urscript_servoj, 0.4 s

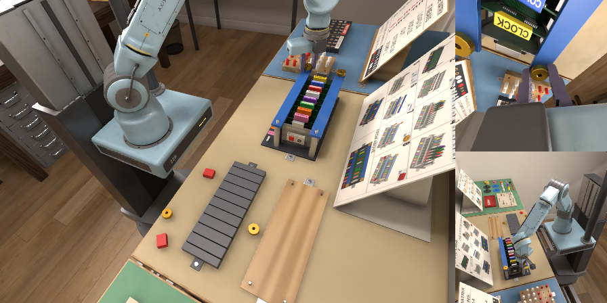R joints -47 37 -11 92 -8 61 70, 488 350 111, 1 0 -100, -80 -59 0, 24. Torso joints 460. Base. Camera 632 -383 567, -37 53 -76, 88 46 -11
servoj([-0.8127, 0.6488, -0.1928, 1.5973, -0.1435, 1.0580, 1.2220])
rq_move(168)
set_torso([0.460])
set_base([0.000, 0.000, 0.0000])

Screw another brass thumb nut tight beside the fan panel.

servoj([-0.9724, 0.6673, -0.4635, 1.6253, 0.0530, 1.0791, 1.9873])
rq_move(255)
set_base([0.000, 0.000, -0.0004])
